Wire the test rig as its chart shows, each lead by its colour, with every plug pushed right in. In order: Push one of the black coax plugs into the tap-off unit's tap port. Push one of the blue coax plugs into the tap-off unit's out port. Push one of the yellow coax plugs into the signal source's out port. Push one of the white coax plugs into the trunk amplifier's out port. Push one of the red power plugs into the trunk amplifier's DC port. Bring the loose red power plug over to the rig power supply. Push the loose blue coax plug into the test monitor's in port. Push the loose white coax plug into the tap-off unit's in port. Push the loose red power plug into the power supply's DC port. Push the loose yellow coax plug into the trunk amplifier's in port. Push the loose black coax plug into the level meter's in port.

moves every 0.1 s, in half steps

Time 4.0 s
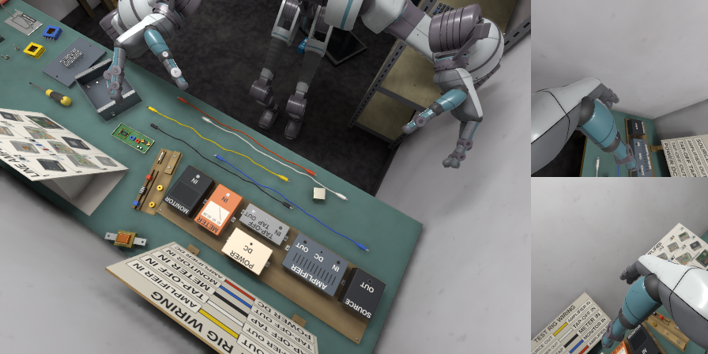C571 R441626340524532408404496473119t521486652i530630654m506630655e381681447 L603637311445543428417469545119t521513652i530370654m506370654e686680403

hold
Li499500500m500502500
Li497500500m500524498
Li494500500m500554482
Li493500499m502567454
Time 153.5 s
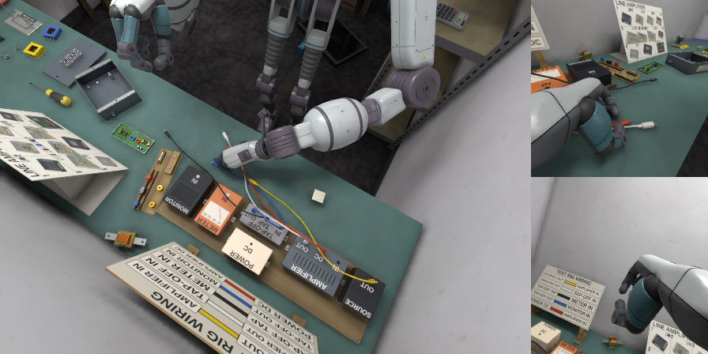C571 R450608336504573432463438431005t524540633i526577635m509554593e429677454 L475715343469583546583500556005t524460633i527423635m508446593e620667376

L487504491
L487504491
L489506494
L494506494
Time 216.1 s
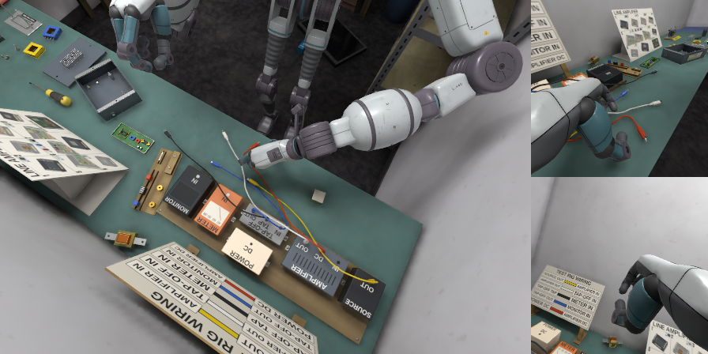C571 R450608336504573432463438431005t524540633i526577635m509554593e429677454 L500703335478589539587500549032t524478636i524405638m509446593e642632360

hold
Lt500500499i500501499
L496500498500498500500t501496497i501504497
L492498498502494501500t500493497i501507497
L488496496502490501500t500490498i501510499
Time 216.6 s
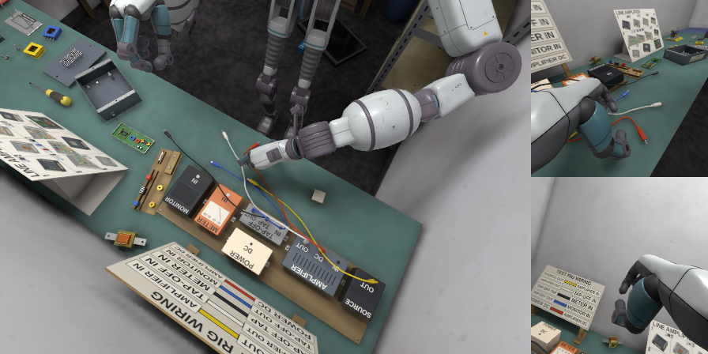C571 R450608336504573432463438431005t524540633i526577635m509554593e429677454 L499703335477589540586500551024t524473634i525411635m509446593e642633360

L485496494501486503500t500491499i501511500
L480496491501482503500i501511500
L476496490503480504500t500495500i500505500
L473494490503480504500t500494500i500504500
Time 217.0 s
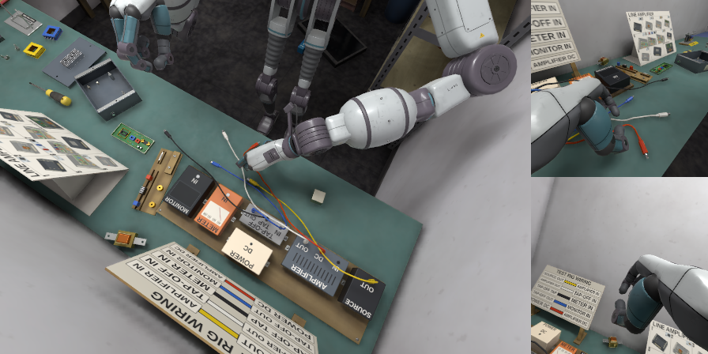C571 R450608336504573432463438431005t524540633i526577635m509554593e429677454 L495702333470588538579501561010t524464633i526421636m509446593e641634360

L473496490503478504500t500504499i500502499
L473494490503478504500t500501498i501507497m500500497
L473494490503478504500t500502500i500501500m499500500
L473498490503478504500t500498501m500500501
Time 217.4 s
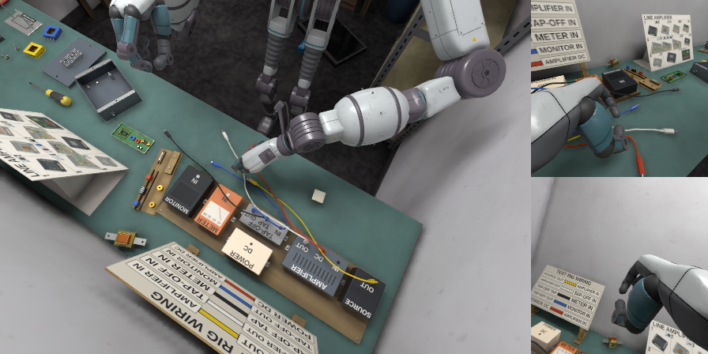C571 R450608336504573432463438431005t524540633i526577635m509554593e429677454 L489701331463586534569501573009t524465633i527425634m508446592e638638361

L472504489503478504500t500497501
L470508489503476504500t500495500e476532510
L468514488501476503500t501496498i501504498m500500498
L466518487501476503500t500499500i500499500m499500500
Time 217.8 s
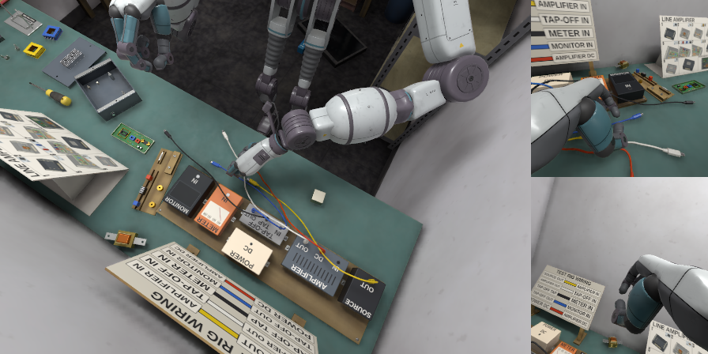C571 R450608336504573432463438431005t524540633i526577635m509554593e429677454 L482702328455585529556501583004t524460632i527426634m509446592e634645363

L465524488504476502500t500499500i500499500m499500500
L467522489503478504500m500500501
L472518489501482503500
L481516492499486502500
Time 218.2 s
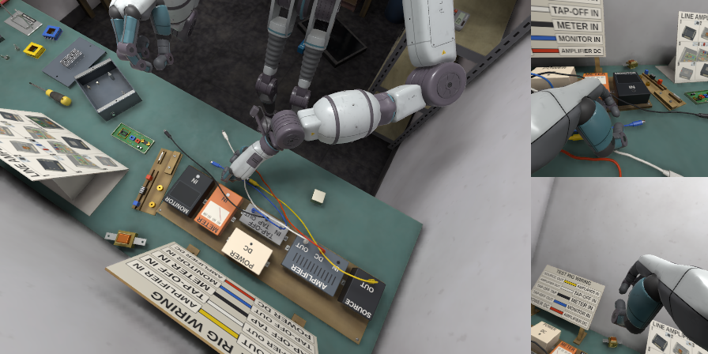C571 R450608336504573432463438431005t524540633i526577635m509554593e429677454 L476706325450583525544500590005t524460633i527424635m508446593e627654367

L487508495500490500500
hold
hold
L498500499499500502500
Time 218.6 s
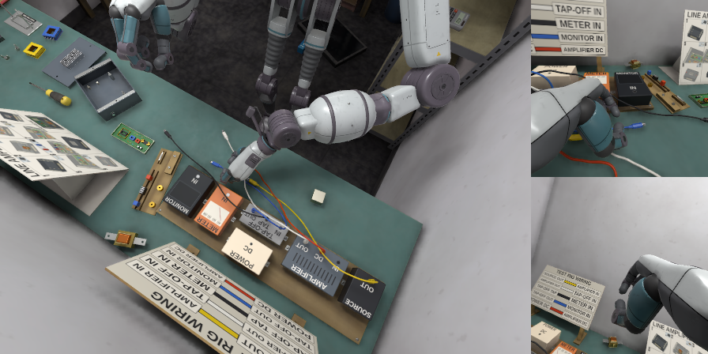C571 R450608336504573432463438431005t524540633i526577635m509554593e429677454 L475707325449583523541500591005t524460633i527424635m508446593e625657368

hold
L500500500
L496502503
L487508507500502500500
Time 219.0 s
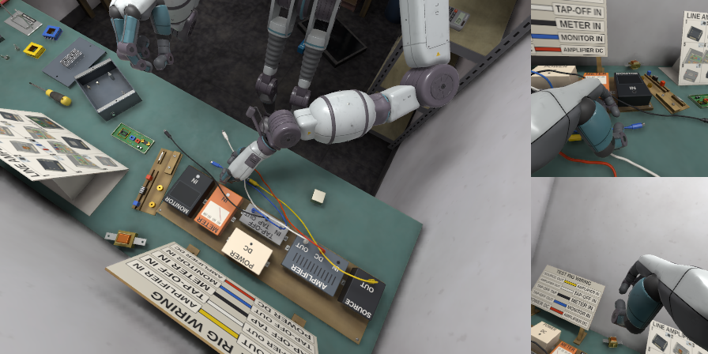C571 R450608336504573432463438431005t524540633i526577635m509554593e429677454 L474708325449583523541500591005t524460633i527424635m508446593e625657369

L473516513
L461526518500504500500
L457534520500504500500
L466534518500504500500
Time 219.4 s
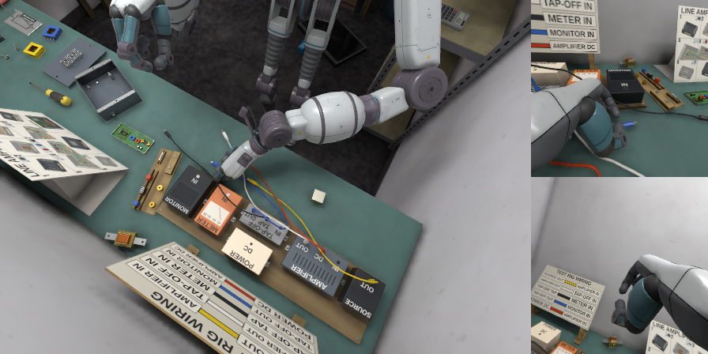C571 R451608336504573432464438431005t524540633i526577635m509554593e429677454 L468712328448583523542501591004t524460633i527425635m508446593e620661370

L472534515e473510499
L482528504
L492514498i500498501
L497510496i499496501
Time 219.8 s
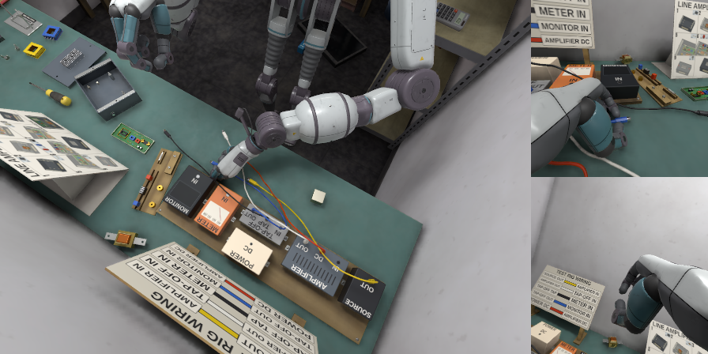C571 R450608336504573432463438431005t524540633i526577635m509554593e429677454 L465716330448583523543502590004t524460633i527426635m508446593e617663371

Li499496501
Li499496501
Li499496501
Lt500498500i500500501
Lt500495500i501504500
Li501505500
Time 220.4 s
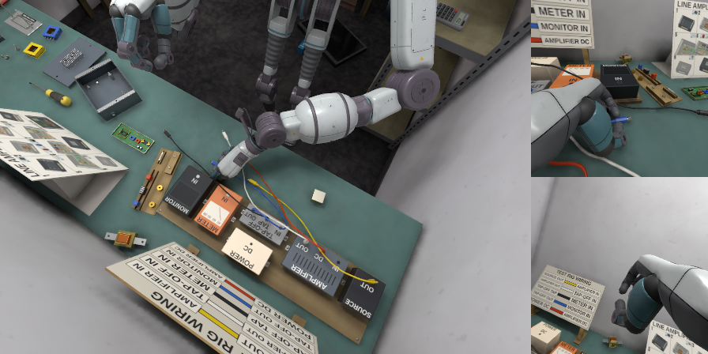C571 R450608336504573432463438431005t524540633i526577635m509554593e429677454 L465717330449583523543502590001t524458633i527426636m508446593e616663371

Lt500496500i499500500
Lt500500499i500501500
Lt500496498i500504498m500500497
Lt501493497i502508496m500501496
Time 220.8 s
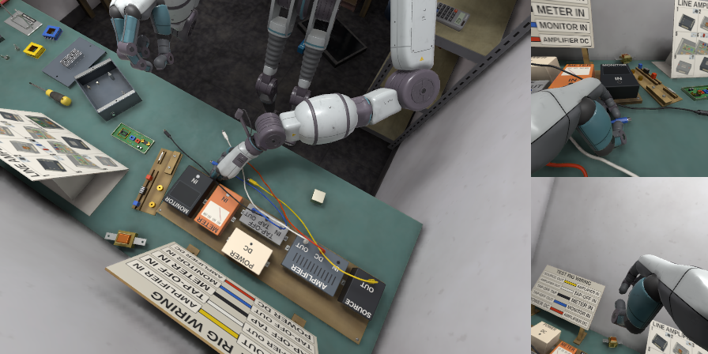C571 R450608336504573432463438431005t524540633i526577635m509554593e429677454 L465717330449583524544501590000t524456633i527429635m508446592e616663370

hold
Lt501494498i501506497m500500496
Lt501493497i501507497m500500496
Lt501492497i501508496m500500496
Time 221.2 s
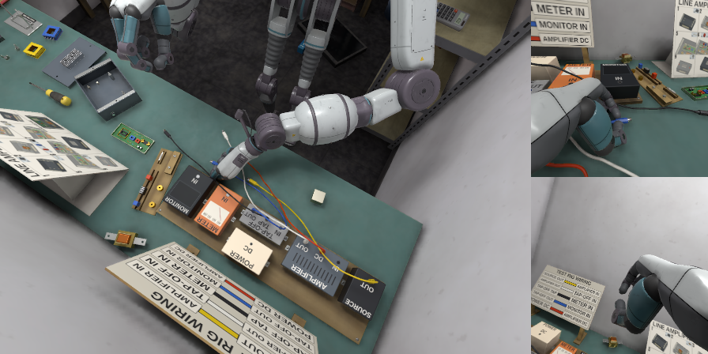C571 R450608336504573432463438431005t524540633i526577635m509554593e429677454 L465717330449583524544500590000t524456633i527430635m509446587e616663370

Lt501491496m500500496
Li502509495m500500496
Lm500500496
L497498501t501489495i502511494m500500497
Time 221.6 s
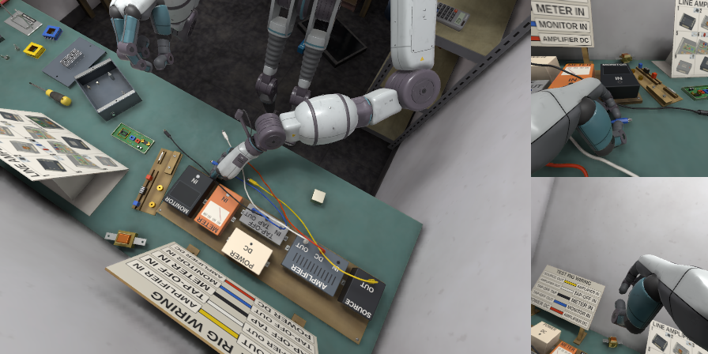C571 R450608336504573432463438431005t524540633i526577635m509554593e429677454 L465717330449583525544500590000t524456633i528430635m509446582e616663370

L495490504498502499500t501488495m500499497
L490480510496502498500i501512493
L482470520495504497500t502487494i502512493m500498498
L470462536493506496500
